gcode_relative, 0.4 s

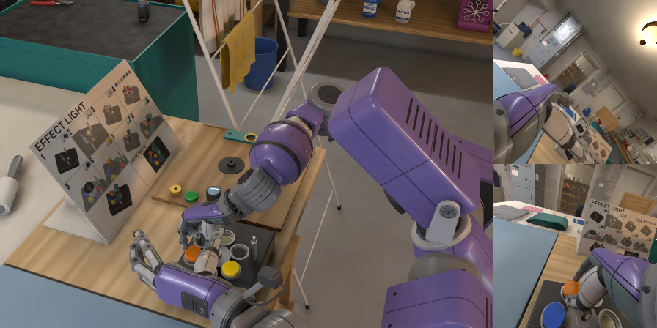R 570 48 118, 12 29 -95, 96 -26 4, 17, tips 15 25 124, 15 68 125, 7 45 63, -10 43 55. L 482 253 404, 47 -88 -8, -88 -47 -4, 96, tips 15 12 123, 21 -106 124, 4 -106 125, -13 -107 122. Base. Camera 210 722 986, 26 -72 -64, -94 -33 -1

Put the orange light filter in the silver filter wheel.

T1 G91 G1 X0.3 Y-0.7 Z-8.4 A0.3 B0.6 C0.1 S1.1
